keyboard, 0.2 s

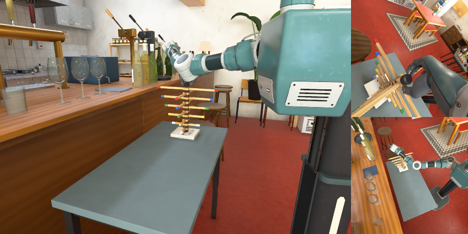R 69 158 1284, -1 100 0, 98 1 18, 35, tips 15 22 124, 23 72 126, 6 72 126, -10 40 66, -22 39 60. Base. Camera 1215, 0 28 96, 100 -1 0

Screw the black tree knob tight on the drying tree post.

> d1 q18 x1
